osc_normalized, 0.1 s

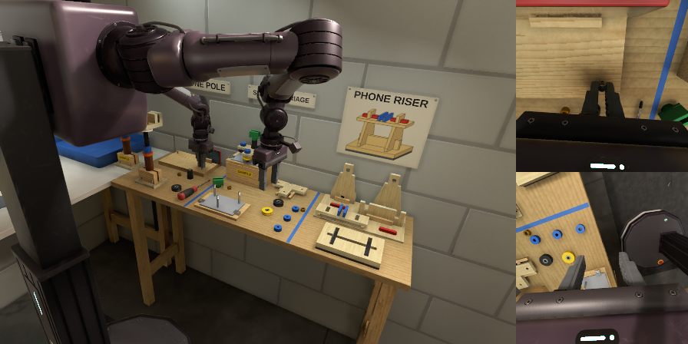R 402 -300 211, 0 0 -100, -100 5 0, 50. L 600 203 46, 0 0 -100, 9 -100 0, 10. Base. Camera -292 -740 649, 74 51 -44, 59 -81 5

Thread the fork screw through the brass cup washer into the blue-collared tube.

[0.000, 0.000, 0.000, 0.000, 0.000, 0.000, 0.10, -0.005, -0.003, 0.133, 0.000, 0.000, 0.000, 1.00, 0.000, 0.000, 0.000]
